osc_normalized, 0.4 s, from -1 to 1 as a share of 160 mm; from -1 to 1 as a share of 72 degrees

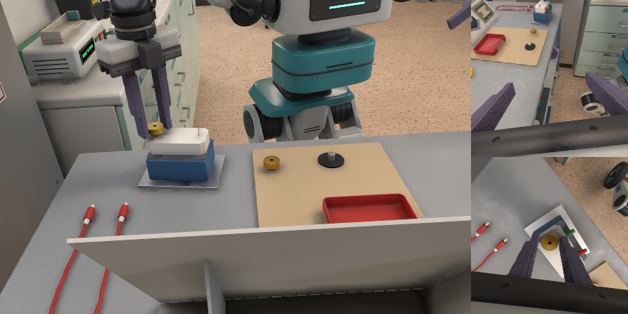R 398 -541 103, 0 0 -100, -38 93 0, 37. L 450 110 188, -9 -82 -56, -100 4 9, 128. Camera 1065 -589 449, -80 24 -55, 32 95 -6

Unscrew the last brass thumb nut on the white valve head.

[0.001, 0.002, 0.005, -0.001, -0.001, 0.284, 0.67, 0.000, 0.000, 0.000, 0.000, 0.000, 0.000, -1.00]
